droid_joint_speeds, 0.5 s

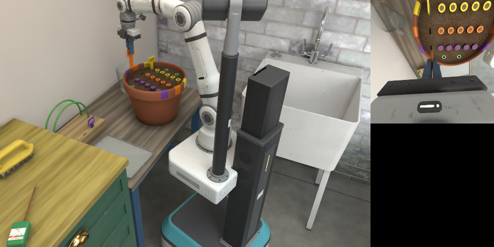R joints 0 18 83 1 78 87, 595 0 366, 1 1 -100, -100 -4 -1, 3. Torso joints 387. Base. Camera -576 920 1046, 52 -60 -61, -75 -67 1

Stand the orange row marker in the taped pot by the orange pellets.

[0.20, 0.08, 0.11, -0.01, -0.18, -0.13, 1.00, 0.000, 0.000, 0.000, 0.000]
